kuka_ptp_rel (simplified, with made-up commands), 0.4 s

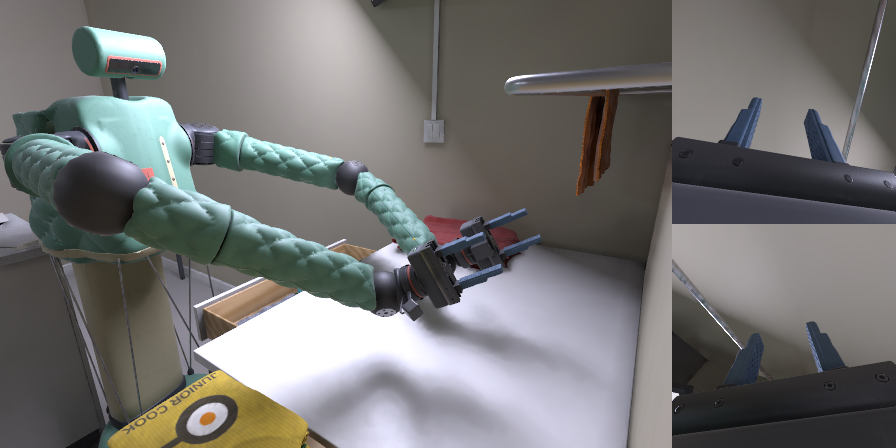R joints 92 19 -122 76 -38 -76 48, 1071 -47 1044, 86 8 50, 50 4 -87, 51. L joints 76 25 -94 68 -52 -65 36, 1122 143 1043, 86 7 50, -50 -5 87, 51. Torso joints 651. Base. Camera 1149 -681 1285, -48 83 -29, 87 49 -4

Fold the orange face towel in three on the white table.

R: PTP_REL {A1 -0.10, A2 -0.34, A3 -0.01, A4 -0.39, A5 0.09, A6 0.15, A7 -0.10}
L: PTP_REL {A1 -0.08, A2 0.07, A3 0.00, A4 -0.26, A5 -0.06, A6 0.13, A7 0.41}
SET_base({forward 9.6, left 32.2, turn_left 0.67})
